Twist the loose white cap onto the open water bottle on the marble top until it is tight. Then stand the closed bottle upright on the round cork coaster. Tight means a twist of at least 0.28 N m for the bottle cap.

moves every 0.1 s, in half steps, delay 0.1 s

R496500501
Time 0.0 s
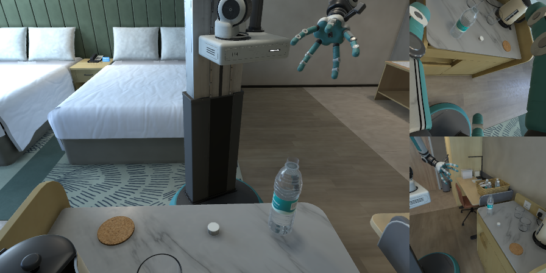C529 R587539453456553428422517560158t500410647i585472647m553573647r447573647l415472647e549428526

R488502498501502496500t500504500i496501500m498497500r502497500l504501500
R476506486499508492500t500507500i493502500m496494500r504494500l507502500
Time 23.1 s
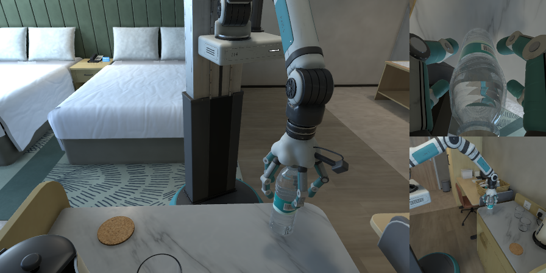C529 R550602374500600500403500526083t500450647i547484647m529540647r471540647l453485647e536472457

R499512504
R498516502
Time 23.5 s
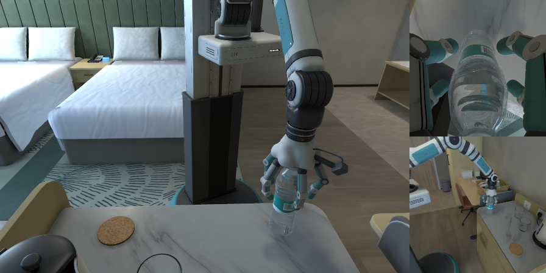C529 R550603374500600500403500526083t500450647i547484647m529540647r471540647l453485647e536473456

R499526506
R499532506502500498500
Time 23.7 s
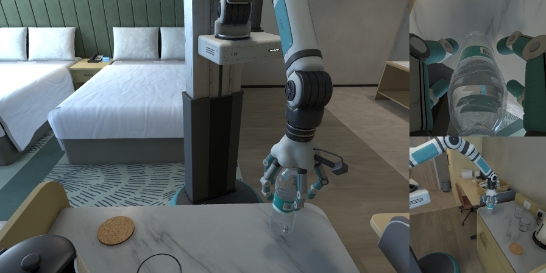C529 R550603374500600499403500525083t500450647i547484647m529540647r471540647l453485647e536473456

R497538508504502499500
R495542507504514499500
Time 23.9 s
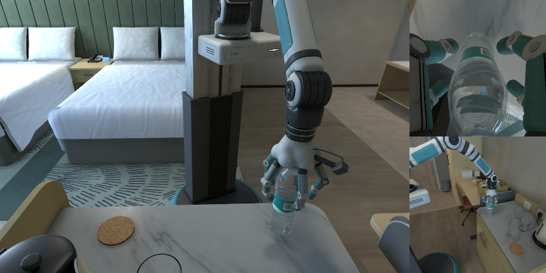C529 R550603374501600499403501526083t500450647i547484647m529540647r471540647l453485647e536473456

R496546510504526499500
R496546512504532499500
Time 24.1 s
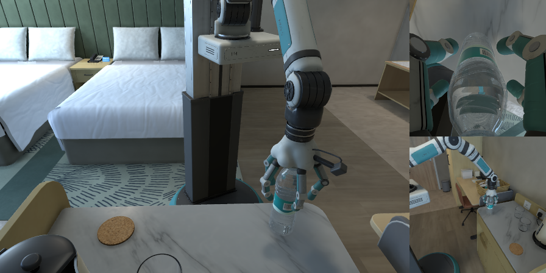C529 R551603373501600498406502534083t500450647i547484647m529540647r471540647l453485647e536474456

R494548513504534499500
R492548513504534499500
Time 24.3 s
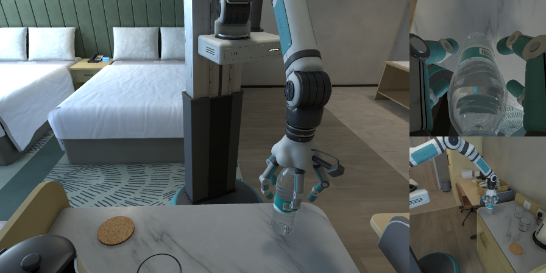C529 R551603373501600498411502545083t500450647i547484647m529540647r471540647l453485647e536474456

R491548515504534499500
R493548517504534499500
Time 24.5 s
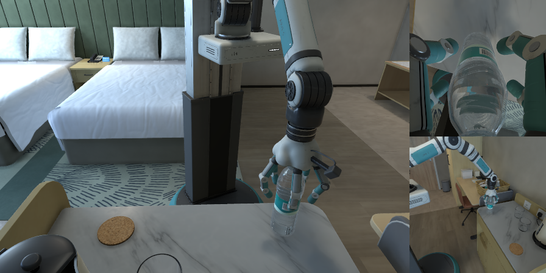C529 R551603373500600497416502554083t500450647i547484647m529540647r471540647l453485647e536473456

R493548517502536498500
R493548519502536498500
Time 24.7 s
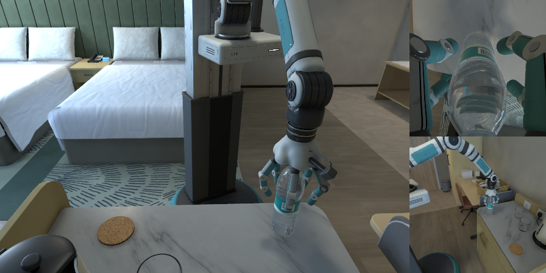C529 R551603373500600497423502563083t500450647i547484647m529540647r471540647l453485647e536473456

R495548519504536499500
R495548517504530501500
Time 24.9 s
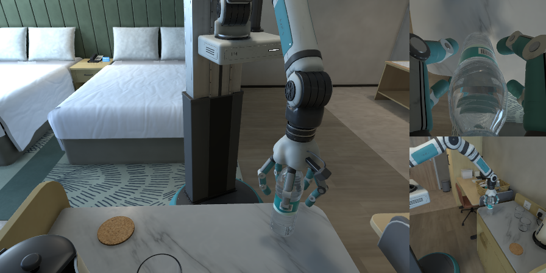C529 R550603373500600498430502572083t500450647i547484647m529540647r471540647l453485647e536473456

R495548515504522501500
R495548515504518499500
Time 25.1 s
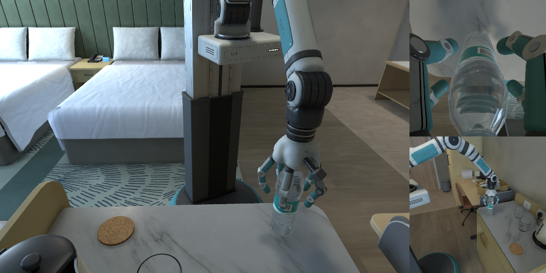C529 R551603373500600498434501575083t500450647i547484647m529540647r471540647l453485647e536474456

R495548515504518499500
R493548517504518499500
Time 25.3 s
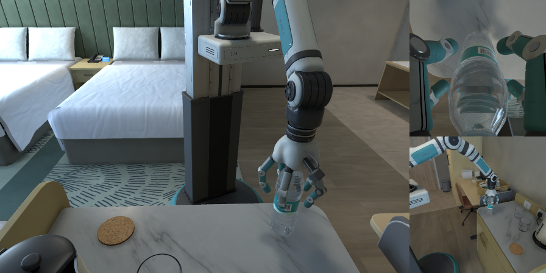C529 R551603373500600498437502578083t500450647i547484647m529540647r471540647l453485647e536474456

R493548517504518499500
hold
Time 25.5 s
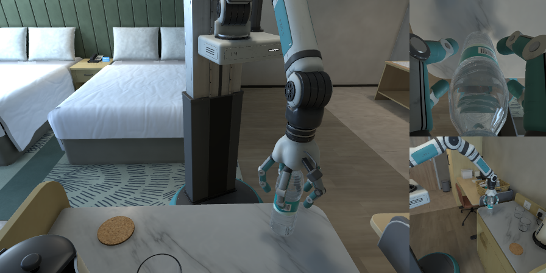C529 R551603373501600498440502580083t500450647i547484647m529540647r471540647l453485647e536474456

hold
hold
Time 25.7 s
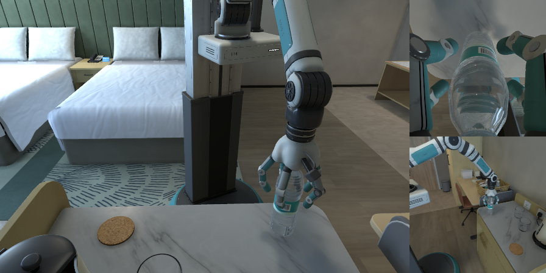C529 R551603373501600498441502581083t500450647i547484647m529540647r471540647l453485647e536474456

hold
hold
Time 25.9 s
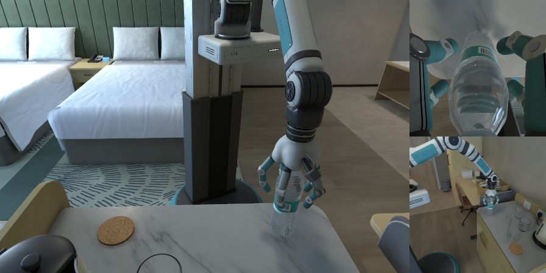C529 R551603373501600498441502581083t500450647i547484647m529540647r471540647l453485647e536474456

hold
hold
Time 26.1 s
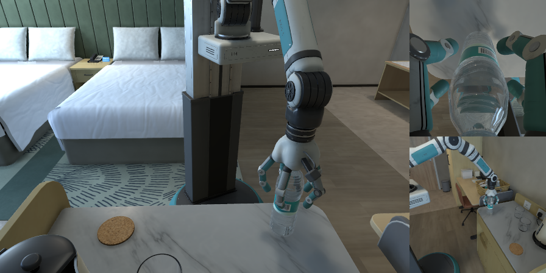C529 R551603373501600498441502581083t500450647i547484647m529540647r471540647l453485647e536474456

hold
R496518512504508501500t500503500i498501500m499498500r501498500l502501500
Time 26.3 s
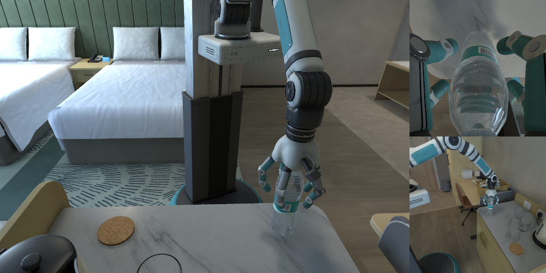C529 R551603373501600498441502581083t500450647i547484647m529540647r471540647l453485647e536474456

R497490508502508500500t500505500i495502500m497496500r503496500l505502500
R497482504490506498500t500505500m497496500r503496500
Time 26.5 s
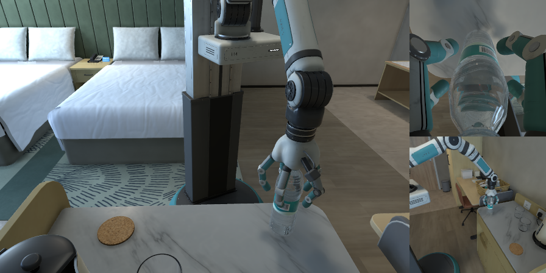C529 R551603374500600500442500582080t500453647i546485647m528539647r472539647l454485647e536473456

R495480505476504496500t500505500i495502500m497496500r503496500l505502500
R494486511468504495500t500505500i495502500m497496500r503496500l505501500
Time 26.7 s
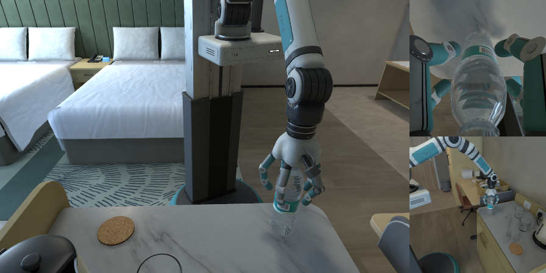C529 R550601373501600492443507582074t500456647i543486647m527537647r474536647l457486647e536468459

R496494512468502495500t500505500i495502500m497496500r503496500l505501500
R499500508472500495500t500505500i495502500m497496500r503496500l505501500
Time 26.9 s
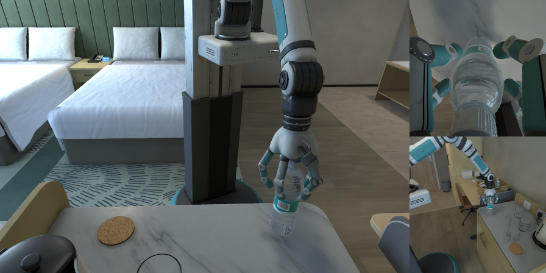C529 R550600374503598480444518581068t500459647i540487647m525534647r476534647l460487647e535463462

R499502504480500497500t500505500i495502500m497496500r503496500l505502500
R499502504488500498500t500501500i495502500m497496500r503496500l505502500
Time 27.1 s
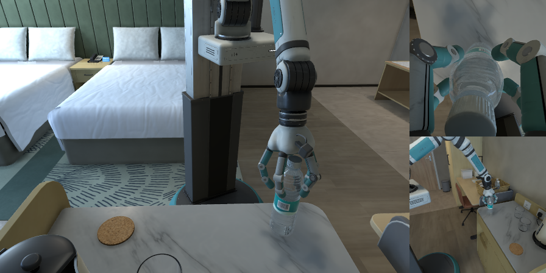C529 R550600374504596473445525579063t500461647i537488647m523532647r477532647l463488647e535461463

Ri495502500m497496500r500499500l505502500
Rt500503499i497501499m499499499r501498499l502501499
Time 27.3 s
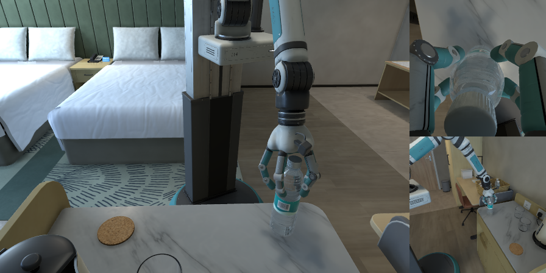C529 R550599374504595471445527579062t500460647i536488647m522531647r478532647l464488647e535460464

Rt500508498i492503497m495494498r504493498l507503498
Rt500512496i486504494m492489495r508488495l513504495
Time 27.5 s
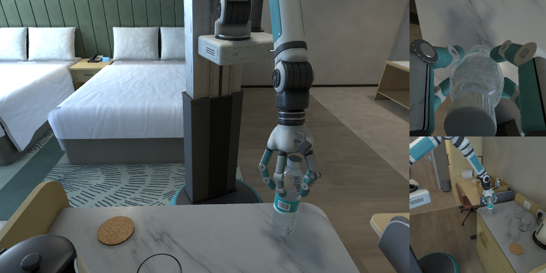C529 R550600374504595471445527579061t500462647i535489647m522531647r477531647l464488647e535460464

Rt500513495i483505493m490486494r510486494l516505494
Rt500513496i484505494r510486494
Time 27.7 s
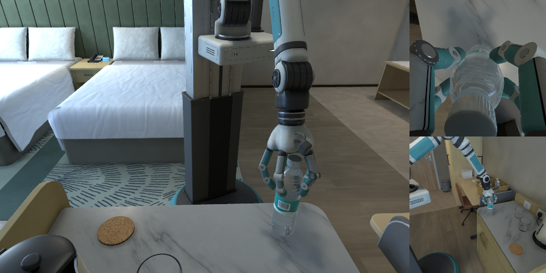C529 R550600374504596471445527579058t500463646i534489646m522529646r478531646l466489646e535460464

hold
hold
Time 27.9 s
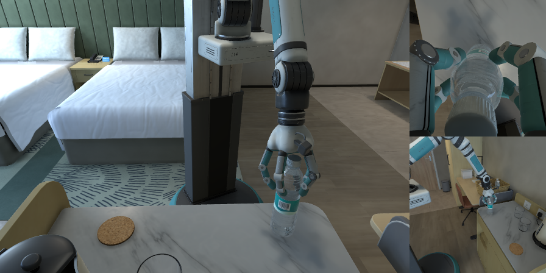C529 R550600374504596471445527579058t500464646i533489646m522529646r478531646l466490646e535460464

hold
hold
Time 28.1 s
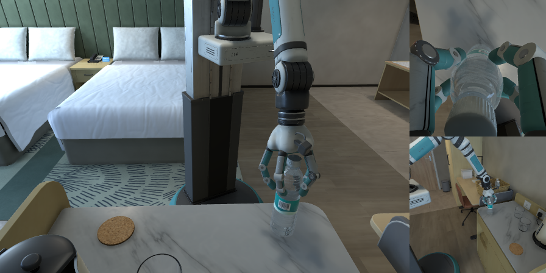C529 R550600374504595471445527579058t500464647i533489646m522529646r478531646l466490646e535460464

hold
hold
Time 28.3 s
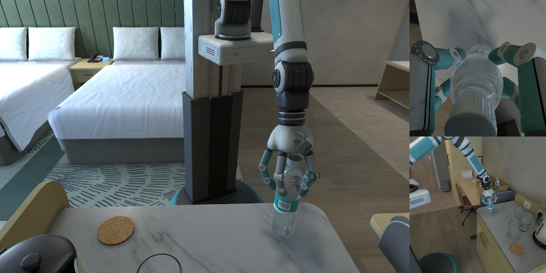C529 R550600374504595471445527579058t500464647i533490646m522529646r478531646l466490646e535460464

hold
hold
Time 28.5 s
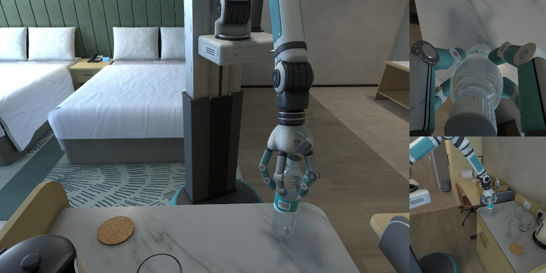C529 R550600374504595471445527579058t500464647i533490646m522529646r478531646l466490646e535460464

hold
R493490503
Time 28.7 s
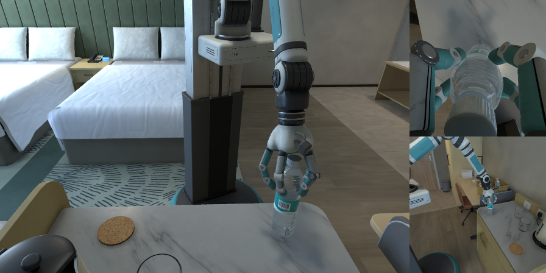C529 R550600374504595471445527579058t500464647i533490646m522529646r478531646l466490646e535460464

R488480502502502498500
R472468499500506498500
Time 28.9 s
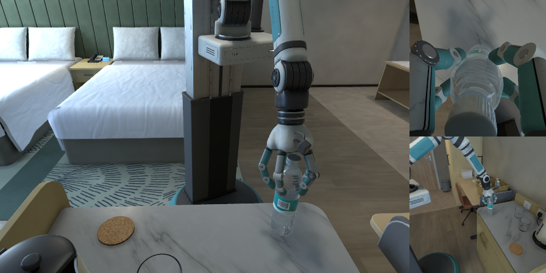C529 R549598374504596471445526579058t500464647i533490646m522529646r478531646l466490646e534460464

R451462500500508500500
R423460499500512500500
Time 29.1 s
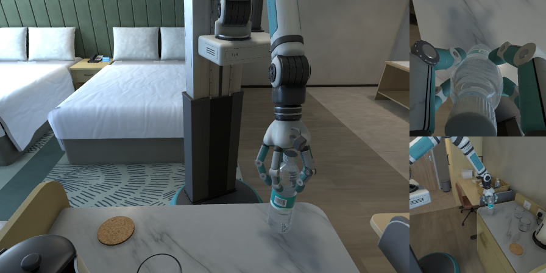C529 R545594374504596471448526581058t500464647i533490646m522529646r478531646l466490646e532457466

R403466500502516500500
R393474499502518500500
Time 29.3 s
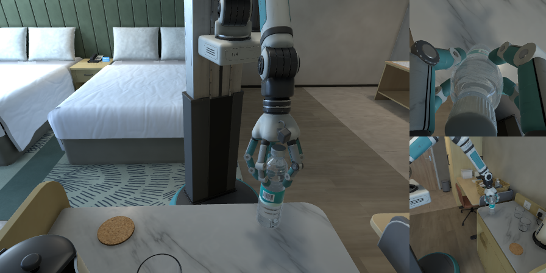C529 R535591374502596472452526584058t500464647i533490646m522529646r478531646l466490646e527455467

R393480499500520500500
R392484500500520500500
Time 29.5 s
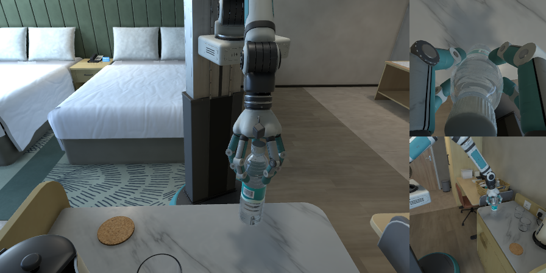C529 R523589373500596472458525587058t500464647i533490646m522529646r478531646l466490646e522454468

R391488500500520500500
R391492500500518500500
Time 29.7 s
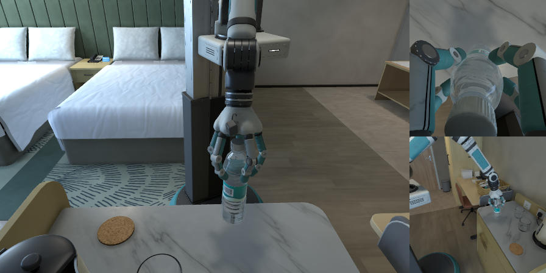C529 R512588373498596472465525590058t500464647i533490646m522529646r478531646l466490646e517454468

R392494500500518500500
R392494500500518500500
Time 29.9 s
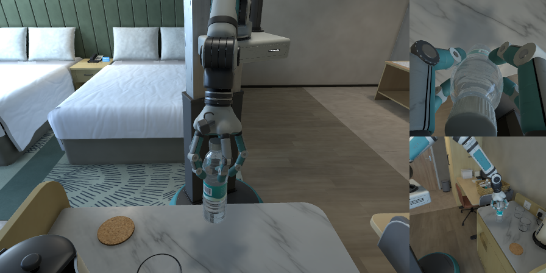C529 R500587372496596473471525592058t500464647i533490646m522529646r478531646l466490646e512455468

R392496500500518502500
R392498500500518502500
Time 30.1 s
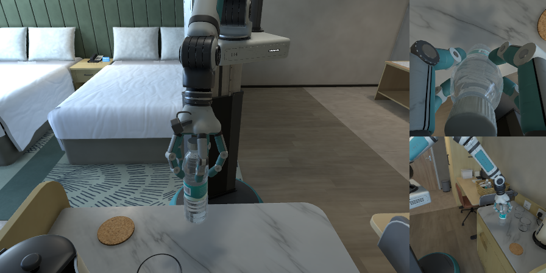C529 R488587372494596473478525594058t500464647i533490646m522529646r478531646l466490646e508457468

R392502500500518500500
R392502500498518500500
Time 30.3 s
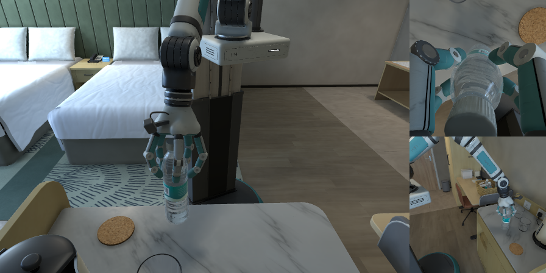C529 R477587371492596473484525595058t500464647i533490646m522529646r478531646l466490646e503459467

R394506503500516500500
R394510501500516502500
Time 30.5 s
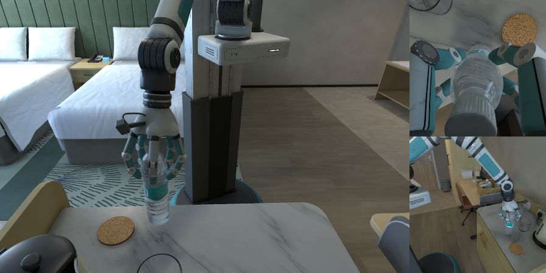C529 R465588371491596474490525596058t500464647i533490646m522529646r478531646l466490646e497462467

R398516501500516502500
R411520501498514502500
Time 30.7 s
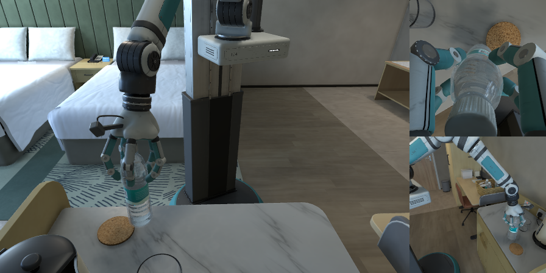C529 R454590371489596475496525597058t500464647i533490646m522529646r478531646l466490646e492467466

R428524504498510500500
R453526504500506500500
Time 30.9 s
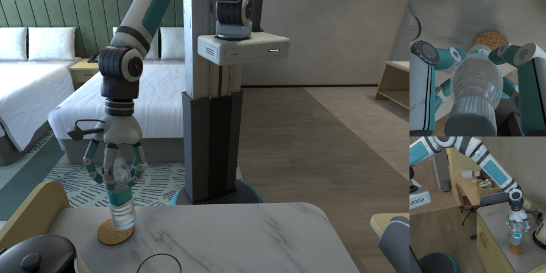C529 R446593371488596475500525597058t500464647i533490646m522529646r478531646l466490646e488471465

R473526504500504500500
R487520504
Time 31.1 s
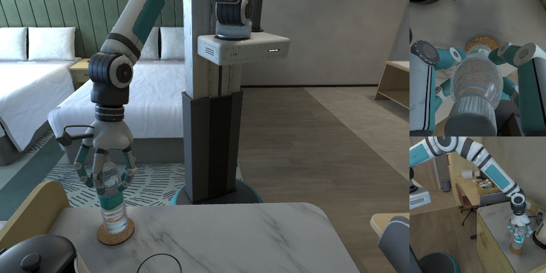C529 R442597371488596475501525597058t500464647i533490646m522529646r478531646l466490646e486474464

R495512505
R499504504
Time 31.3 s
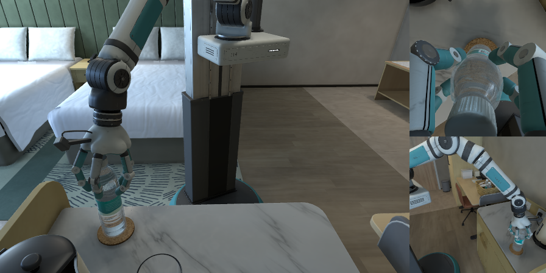C529 R441598371488596475502525597058t500464647i533490646m522529646r478531646l466490646e486476464

hold
hold
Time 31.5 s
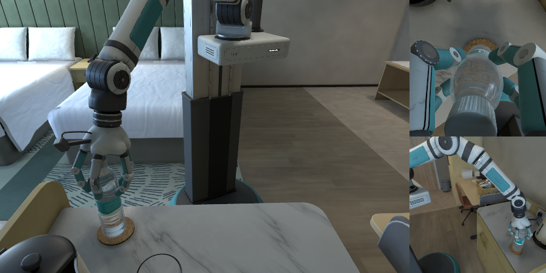C529 R441598371488596475502525597058t500464647i533490646m522529646r478531646l466490646e486476463

hold
hold
